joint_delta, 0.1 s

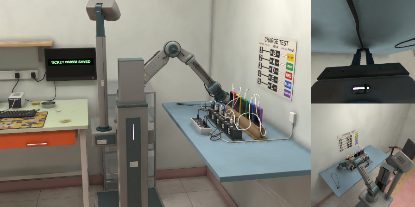R joints 88 40 -10 99 96 31 63, 101 -673 22, 39 -64 -66, 86 52 0, 15. Torso joints 410. Base. Camera -2159 248 670, 95 -18 -25, -19 -98 0

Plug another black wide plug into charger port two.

R489463488512450498527485 B500500500
